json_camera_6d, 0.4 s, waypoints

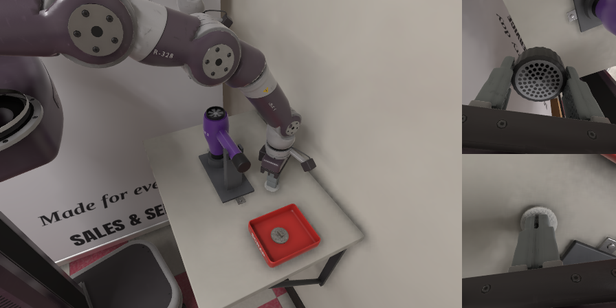R 121 80 784, 0 71 70, -50 61 -62, 3. L -98 -248 794, 0 72 70, -15 69 -71, 58. Base. Camera 631, 0 -71 -70
{"right": {"position": [0.121, 0.080, 0.784], "rotation": [0.863, 0.356, -0.358, -0.505, 0.605, -0.615], "gripper": 0.003}, "left": {"position": [-0.098, -0.248, 0.794], "rotation": [0.989, 0.107, -0.104, -0.149, 0.691, -0.708], "gripper": 0.058}, "base": [0.000, 0.000, 0.000]}

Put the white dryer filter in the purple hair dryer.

{"right": {"position": [0.096, -0.042, 0.682], "rotation": [0.863, 0.357, -0.357, -0.505, 0.604, -0.616], "gripper": 0.000}, "left": {"position": [-0.098, -0.248, 0.794], "rotation": [0.989, 0.107, -0.104, -0.149, 0.691, -0.707], "gripper": 0.048}, "base": [0.000, 0.000, 0.000]}
